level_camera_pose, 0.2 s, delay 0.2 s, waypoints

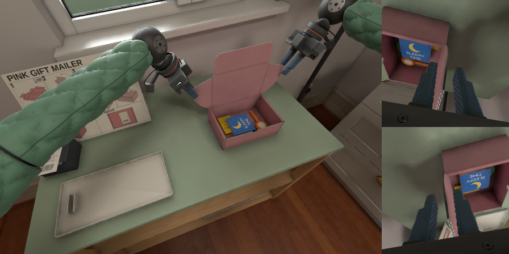R 320 398 549, -47 86 -17, 30 -3 -95, 22. L -16 397 444, 48 87 13, -29 2 96, 22. Base. Camera 579, -5 80 60, 100 6 0
R580599387453586483530497405022 L496599361548587513471502596022 B500500500

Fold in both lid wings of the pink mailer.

R578601386452586484529498404000 L497601361549586513470502595000
